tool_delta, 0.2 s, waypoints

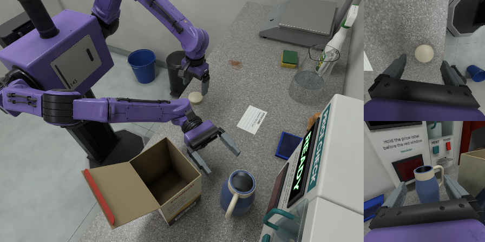R 78 568 279, 56 7 -83, -83 0 -56, 94. L 16 635 648, 0 100 -1, -74 0 68, 88. Camera 718, -5 80 60, 100 6 0

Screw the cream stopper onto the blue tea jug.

R480501501 L500500520
